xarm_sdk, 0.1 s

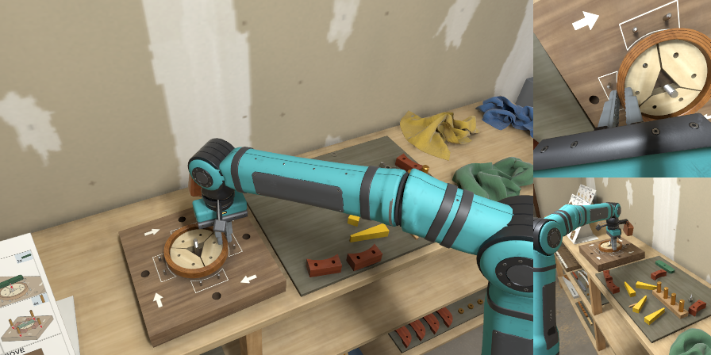R 450 569 940, 0 -1 -100, -22 97 -1, 11. Camera -212 538 1710, 74 -8 -67, -11 -99 -1
arm.set_servo_cartesian([449.7, 568.9, 939.7, -179.6, 0.0, -167.1])
arm.set_gripper_position(87)

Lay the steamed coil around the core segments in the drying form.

arm.set_servo_cartesian([449.2, 569.5, 938.2, -179.8, 0.0, -167.1])
arm.set_gripper_position(0)
